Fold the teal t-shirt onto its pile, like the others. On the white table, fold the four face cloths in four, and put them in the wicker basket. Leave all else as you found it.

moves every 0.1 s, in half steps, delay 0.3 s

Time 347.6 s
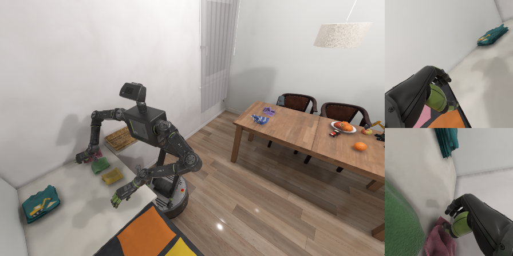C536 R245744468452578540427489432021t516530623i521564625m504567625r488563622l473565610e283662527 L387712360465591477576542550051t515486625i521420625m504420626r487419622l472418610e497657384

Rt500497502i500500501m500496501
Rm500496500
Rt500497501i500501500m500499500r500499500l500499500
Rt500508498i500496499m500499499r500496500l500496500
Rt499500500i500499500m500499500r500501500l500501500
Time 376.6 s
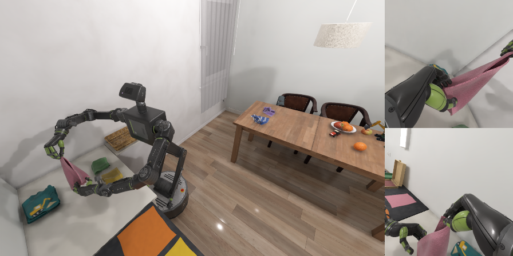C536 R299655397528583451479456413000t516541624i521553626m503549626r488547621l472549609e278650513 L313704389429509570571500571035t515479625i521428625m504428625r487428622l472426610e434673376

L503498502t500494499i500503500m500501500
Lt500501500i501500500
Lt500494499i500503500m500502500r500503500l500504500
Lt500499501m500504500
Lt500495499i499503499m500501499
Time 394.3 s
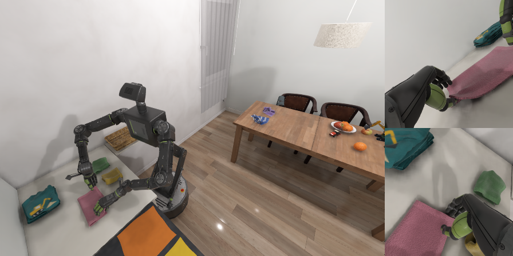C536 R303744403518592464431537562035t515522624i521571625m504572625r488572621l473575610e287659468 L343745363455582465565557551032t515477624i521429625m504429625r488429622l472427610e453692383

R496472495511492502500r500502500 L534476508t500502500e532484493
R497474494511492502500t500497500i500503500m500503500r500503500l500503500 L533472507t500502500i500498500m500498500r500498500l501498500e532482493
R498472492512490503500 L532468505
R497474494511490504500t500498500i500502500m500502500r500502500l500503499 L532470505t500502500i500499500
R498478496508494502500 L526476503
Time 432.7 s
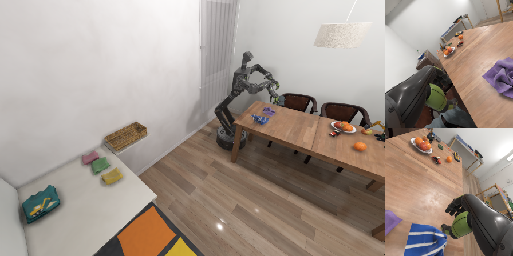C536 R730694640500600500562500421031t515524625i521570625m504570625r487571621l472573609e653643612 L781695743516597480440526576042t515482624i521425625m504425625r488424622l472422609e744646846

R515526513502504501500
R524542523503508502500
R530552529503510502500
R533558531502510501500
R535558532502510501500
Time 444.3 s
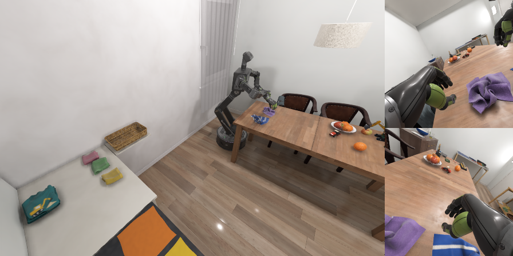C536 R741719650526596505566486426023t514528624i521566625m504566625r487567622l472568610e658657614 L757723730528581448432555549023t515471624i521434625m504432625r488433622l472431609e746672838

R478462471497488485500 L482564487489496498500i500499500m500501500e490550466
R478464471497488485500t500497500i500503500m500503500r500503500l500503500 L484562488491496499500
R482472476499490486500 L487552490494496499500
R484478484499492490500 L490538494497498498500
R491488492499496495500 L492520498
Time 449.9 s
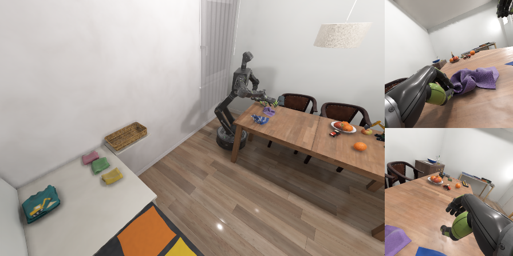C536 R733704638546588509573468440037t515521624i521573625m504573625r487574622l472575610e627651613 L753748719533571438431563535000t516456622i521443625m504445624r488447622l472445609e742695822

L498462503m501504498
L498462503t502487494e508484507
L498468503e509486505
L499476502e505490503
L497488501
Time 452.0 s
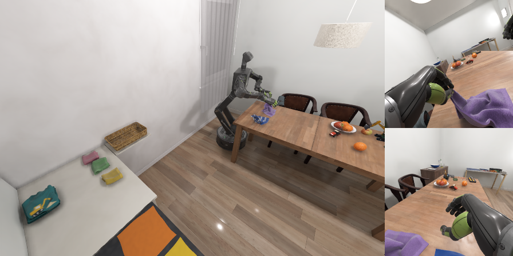C536 R734703642556576532571475435037t515521624i521573625m504574625r487574622l472575610e623652613 L757713714535577447431559542000t516455622i521443625m504445624r488449622l472446609e752682822

R502496513523498488500t500499500i500501500l500501500 L519428490510498499500
R502496513523498488500 L520428498507498500500
R502496513523500488500 L521428500507500500500
R502498513522500490500 L523428504507500500500e515446497
R504496514520498489500 L521430503507500500500e515442495
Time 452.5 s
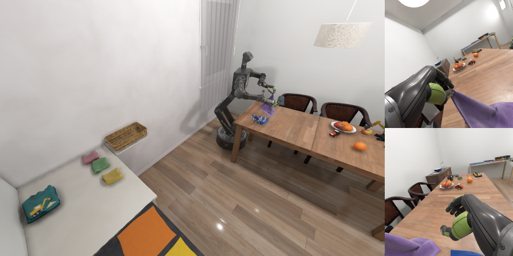C536 R735702646563561548570481431038t515521624i521573625m504574625r487574622l472576610e621654614 L762695710535582455432556547000t516455622i521443625m504445624r488449622l472446609e760672814

R502496513518498489500 L519440504505498499500
R501498510516498493500 L514452504505498499500
R501498510514498492500r500501500 L512458503
R502498513514498492500 L515454502504500500500
R501498510517498491500 L517446503504500500500
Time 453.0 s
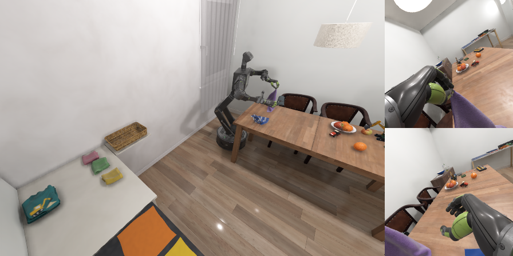C536 R736701649568545559570488429039t515520624i521574625m504574625r487574622l472576610e620658615 L768678710536584460431553550000t516455622i521443625m504445624r488449622l472446609e764659813

R501498510519500490500 L517438503505500499500
R503498511522500490500 L520434502507500500500e506452494
R504498514523498488500 L521430503507498500500e504452493
R502498513521498487500 L521428503507498500500e503456495
R502498513520500489500 L521432503507500500500e500456493
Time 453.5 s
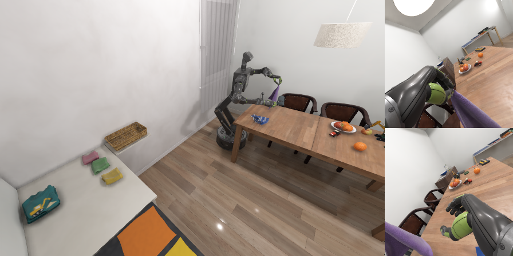C536 R737701652569530566570494429039t515520624i521574625m504574625r487575622l472576610e616671619 L772664710536586465432550553000t516455622i521443625m504445624r488449622l472446609e765651812

R503498511517500491500 L517446503505500499500e500468493
R502496508511498493500 L510460503
L503480502
R499500502503500499500
hold
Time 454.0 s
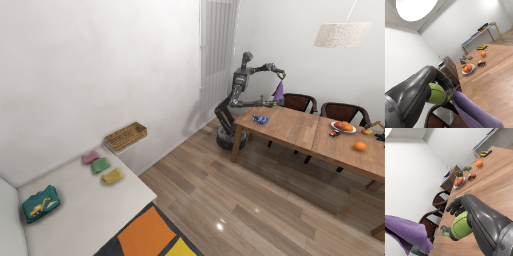C536 R738700655570511570571500429039t515520624i521574625m504574625r487575622l472576610e613688629 L777648711536588470431547555000t516455622i521443625m504445624r488449622l472446609e765639811

hold
hold
hold
L500498504
hold
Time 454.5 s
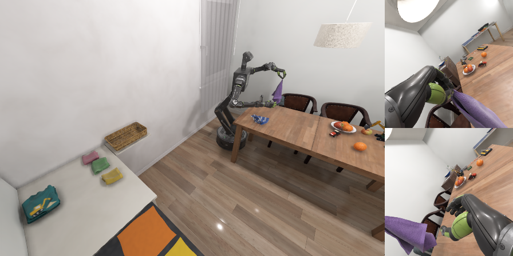C536 R738700655570508571571500429039t515520624i521574625m504574625r487575622l472576610e613691631 L778647711537588470431547555000t516455622i521443625m504445624r488449622l472446609e765638810

L498498503
hold
hold
hold
hold
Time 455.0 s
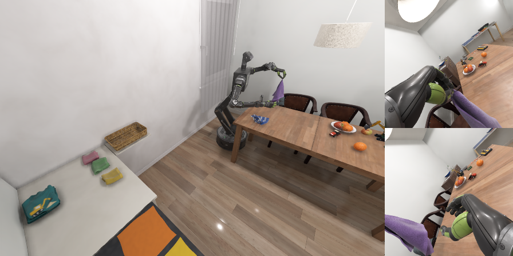C536 R738700655570508571571500429039t515520624i521574625m504574625r487575622l472576610e613691631 L778647711537588470431547555000t516455622i521443625m504445624r488449622l472446609e765638810

hold
hold
hold
hold
hold
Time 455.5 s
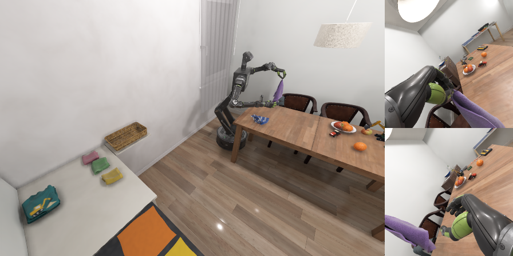C536 R738700655570508571571500429039t515520624i521574625m504574625r487575622l472576610e613691631 L778647711537588470431547555000t516455622i521443625m504445624r488449622l472446609e765638810

hold
hold
hold
hold
hold
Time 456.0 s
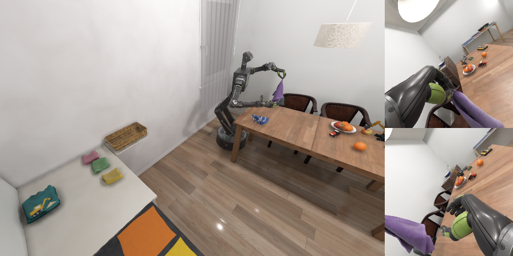C536 R738700655570509571571500429039t515520624i521574625m504574625r487575622l472576610e613691631 L778647711537588470431547555000t516455622i521443625m504445624r488449622l472446609e765638810

hold
B497496498
B491489495
B484479491
B477471488
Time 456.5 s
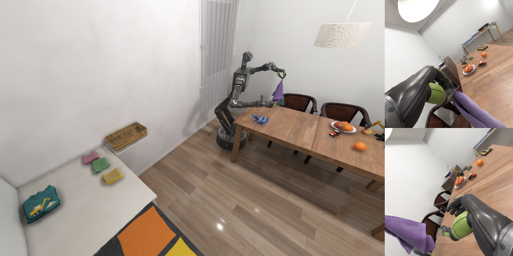C536 R738700655570509571571500429039t515520624i521574625m504574625r487575622l472576610e613691631 L778647711537588470431547555000t516455622i521443625m504445624r488449622l472446609e765638810

L485494494503500499500 B471463485
B466457482
B462452479
B459450478
B458448478
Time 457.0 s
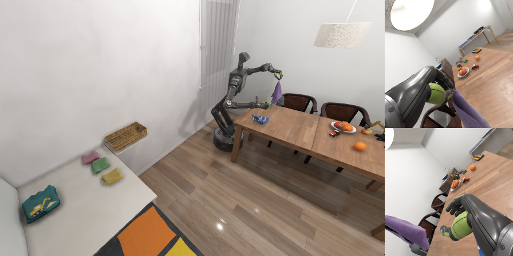C536 R718700644573509568568500426039t515520624i521574625m504574625r487575622l472576610e594691627 L760647699535588469434547559000t516455622i521443625m504445624r488449622l472446609e754638800

B458448478
B459449478
R499498502 B461452479
B465456481
L504500505 B469461483
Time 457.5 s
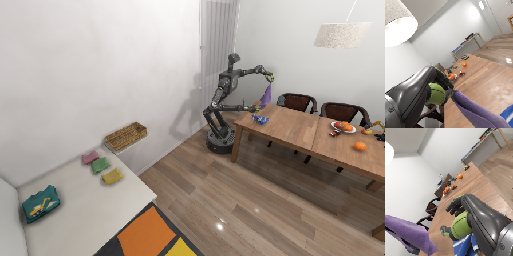C536 R677700625579508561562500421039t515520624i521574625m504574625r487575622l472576610e553691618 L723647676532588467439547564000t516455622i521443625m504445624r488449622l472446609e726638778

B475468486
B481476489
B488485493
B495493497
B500496498
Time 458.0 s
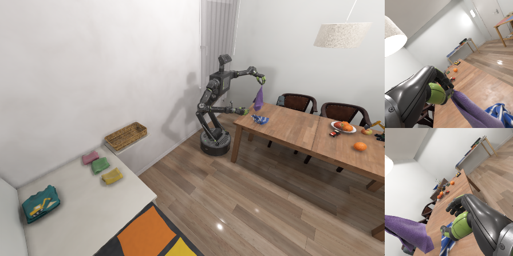C536 R644700613582508556556500417039t515520624i521574625m504574625r487575622l472576610e519691613 L693647661531588465443547568000t516455622i521443625m504445624r488449622l472446609e702638762

B504493495
B507487490
B511480484
B513473480
B516467476
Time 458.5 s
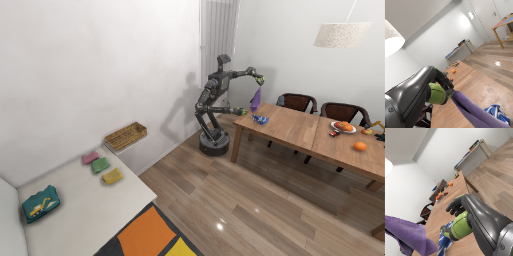C536 R640699610583509555555500416039t515520624i521574625m504574625r487575622l472576610e512691612 L690647657529588464444547568000t516455622i521443625m504445624r488449622l472446609e697638757

B518462472
B520458468
B522453465
B525449462
B526445459
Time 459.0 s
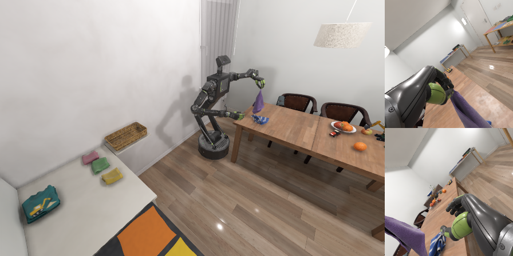C536 R625700586588509547547500412039t515520624i521574625m504574625r487575622l472576610e500691601 L680647629526588461450547573000t516455622i521443625m504445624r488449622l472446609e697638731

B527442456
B529439455
B530437453
B530435452
B531433450
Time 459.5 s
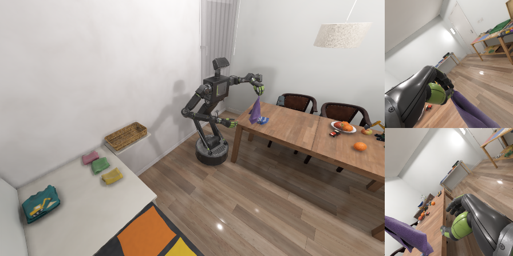C536 R597700549594509533533500406039t515520624i521574625m504574625r487575622l472576610e476691584 L657647583520589458462546580000t516455622i521443625m504445624r488449622l472446609e689638683

B531433450
R497498501 B531434451
B530434451
B530435452
B529437453
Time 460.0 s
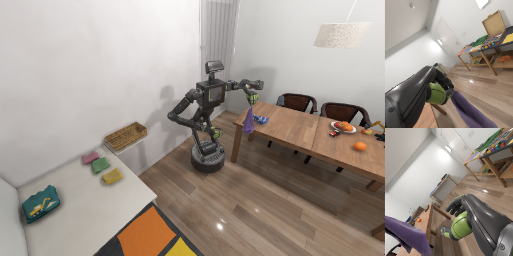C536 R555700511598509516516500401039t515520624i521574625m504574625r487575622l472576610e443691567 L620647533512589455477546586000t516455622i521443625m504445624r488449622l472446609e671638626

B528440455
B527443457
B526447460
B524450463
B522455466
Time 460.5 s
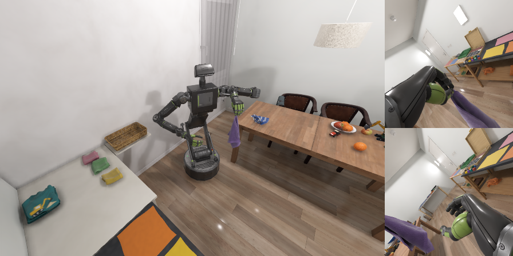C536 R509700482600508498498500400039t515520624i521574625m504574625r487575622l472576610e408691557 L577647492504589454493546588000t516455622i521443625m504445624r488449622l472446609e643638574

B519460470
B517465474
B515470478
B512476482
B509482486
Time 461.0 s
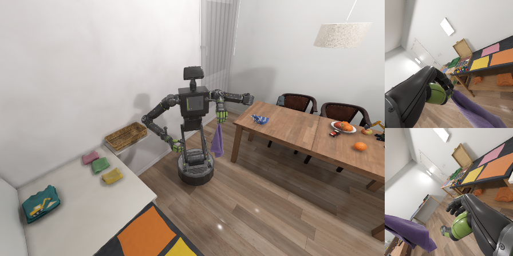C536 R473700466599508485485501401039t515520624i521574625m504574625r487575622l472576610e381691553 L542647467498589454504546588000t516455622i521443625m504445624r488449622l472446609e617638539

B506489491
B503495496
B503498498
B507496494
L500498500 B514493488
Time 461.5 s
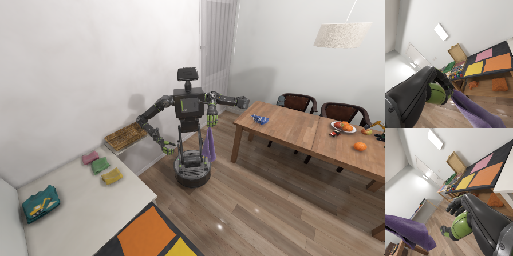C536 R457700460598508480480500402039t515520624i521574625m504574625r487575622l472576610e369690553 L526647458496589454509546588000t516455622i521443625m504445624r488449622l472446609e603638524

L494500494500500500500 B522489481
B529485476
B534482471
B539479467
Lm500504499 B545477462
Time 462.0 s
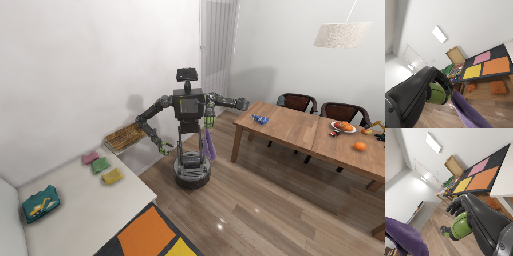C536 R450699455597509476476500403039t515520624i521574625m504574625r487575622l472576610e366691551 L519646451493588453512547587000t516455622i521444625m504445624r488449622l472446609e598638514

Lt501489495 B549474458
B553471454
Ll501501500 B556469452
B558468450
B559468449
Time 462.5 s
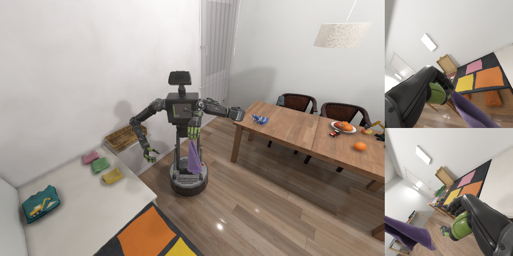C536 R423700437592509463463500407039t515520624i521574625m504574625r487575622l472576610e353691544 L490647423487588455524547585000t516453621i521446624m504445624r488449622l472446609e579638477

B561467448
B561467447
B560467448
Li499509497 B559468450
B557469452
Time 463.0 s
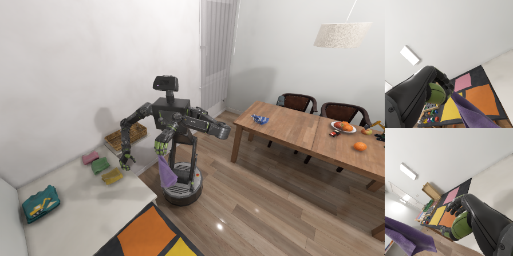C536 R381700419584509446446500416039t515520624i521574625m504574625r487575622l472576610e334691537 L445647392479588458540547579000t516453621i521446624m504445625r488449622l473447609e543638429

B553471454
Lt501488495r500501500 B550473457
B546475460
B541478465
Lm501505498l500501500 B535482470
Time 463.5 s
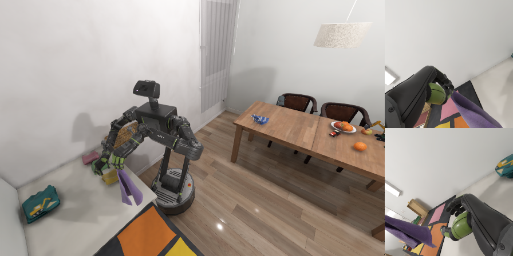C536 R339700409572509432431501427039t515520624i521574625m504574625r487575622l472576610e314691534 L396647371472588463554547570000t516453621i521446625m504445625r488449622l473447609e500638389

B530485475
Li499510496 B523488480
Lm500505498 B517491485
B510495491
hold
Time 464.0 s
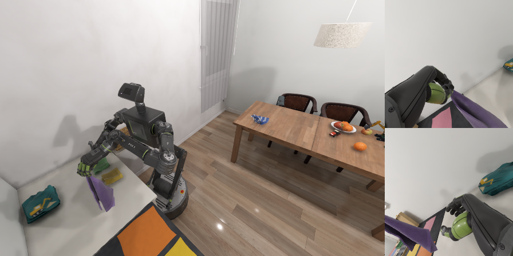C536 R311700407564508424423500436039t515520624i521574625m504574625r487575622l472576610e300691535 L364647362468588466562547563000t516453621i521446625m504445625r488450622l473448609e466638367

hold
hold
hold
hold
hold
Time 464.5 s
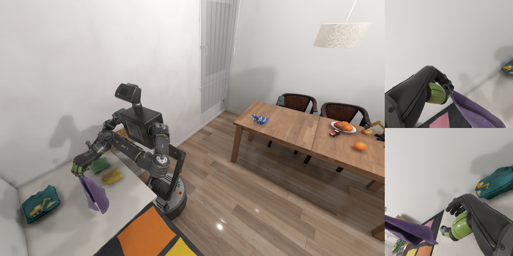C536 R307700407562508422422500438039t515520624i521574625m504574625r487575622l472576610e297691535 L358647362467588467563547562000t516453621i521446625m504445625r488450622l473448609e458638363

hold
hold
hold
hold
hold
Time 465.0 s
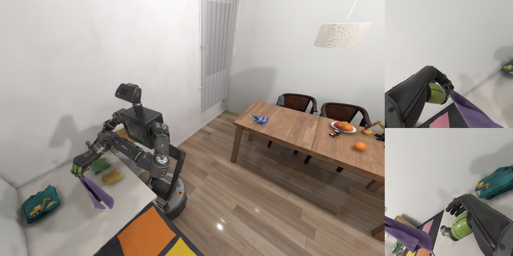C536 R306700407562508422422500438039t515520624i521574625m504574625r487575622l472576610e297691535 L358647361467588467563547562000t515453621i521446625m504445625r488450622l473448609e458638363

hold
hold
hold
hold
hold
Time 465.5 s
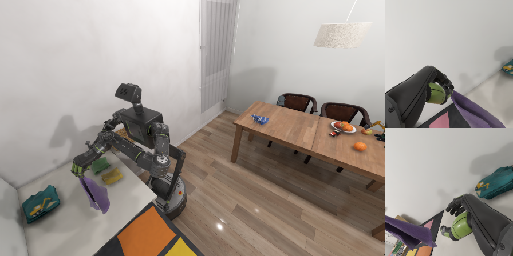C536 R306700407562508422422500438039t515520624i521574625m504574625r487575622l472576610e297691535 L358647361467588467563547562000t515453621i521446625m504445625r488450622l473448609e458638363

hold
hold
hold
hold
hold
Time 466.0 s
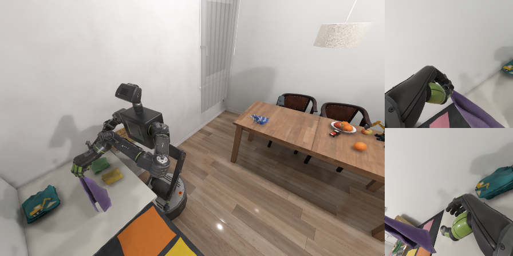C536 R307700407562508422422500438039t515520624i521574625m504574625r487575622l472576610e297691535 L358647361467588467563547562000t515453621i521446625m504445625r488450622l473448609e458638363

hold
hold
hold
hold
hold
